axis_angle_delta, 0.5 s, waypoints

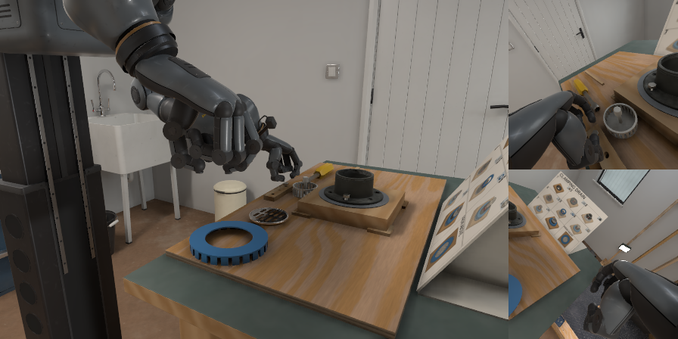R 482 -204 204, 1 0 -100, 99 16 1, 9, tips 17 29 107, 25 64 109, 6 44 75, -13 40 67. L 391 302 41, 26 -8 -96, -29 -96 0, 9, tips 18 -28 108, 26 -64 109, 6 -44 75, -13 -40 66. Base. Camera 690 -535 319, -41 87 -27, 91 42 0

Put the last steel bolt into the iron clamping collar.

right position: 0.0 0.0 0.0; gripper: 0.9; thumb: 0.0 0.0 0.0; index: 0.0 0.0 0.0; middle: 0.0 0.0 0.0; ring: 0.0 0.0 0.0
left position: 0.1 0.1 -1.9; gripper: 1.0; thumb: 0.0 0.0 0.0; index: -0.1 -0.1 0.0; middle: 0.0 0.0 0.0; ring: 0.0 0.0 0.0
